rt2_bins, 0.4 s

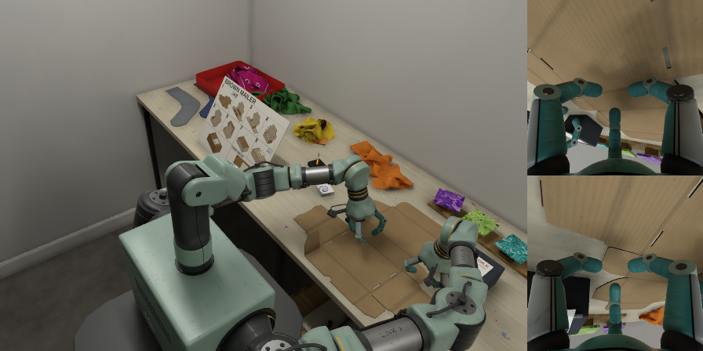R 685 -142 35, 13 23 -96, 13 96 25, 40, tips 0 -28 133, 24 14 133, -24 14 133. L 645 45 39, 7 -37 -93, 1 93 -37, 40, tips 0 28 133, 24 -14 133, -24 -14 133. Base. Camera -149 -433 984, 48 61 -63, 80 -60 3

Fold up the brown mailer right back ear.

0 126 128 118 128 128 127 182 128 128 128 128 128 128 128 128 128 128 129 117 128 128 125 182 128 128 128 128 128 128 128 128 128 128 128 128
